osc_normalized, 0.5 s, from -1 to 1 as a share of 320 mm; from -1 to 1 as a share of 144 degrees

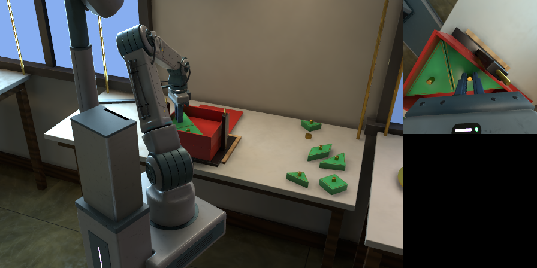R 454 332 116, 0 0 -100, 45 89 0, 13. Base. Camera -669 -735 939, 66 56 -50, 65 -76 0

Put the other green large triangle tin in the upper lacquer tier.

[0.000, 0.000, -0.003, 0.000, 0.000, 0.000, 0.49, 0.000, 0.000, 0.000]
